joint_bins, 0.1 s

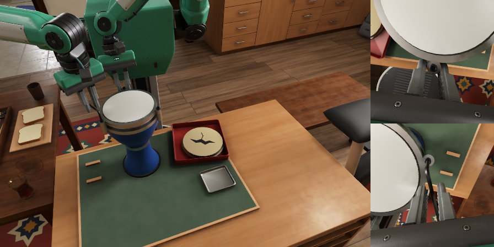R joints 130 38 -112 109 -59 84 33, 506 -138 318, 0 0 -100, 51 -86 0, 15. L joints 150 -1 -115 120 -60 54 -75, 385 -49 271, 34 3 -94, 7 -100 -1, 18. Torso joints 563. Base. Camera 1113 7 753, -72 14 -68, 23 97 -4

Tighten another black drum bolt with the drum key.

128 128 128 128 128 128 128 39 128 128 128 128 128 128 128 0 128 128 128 128
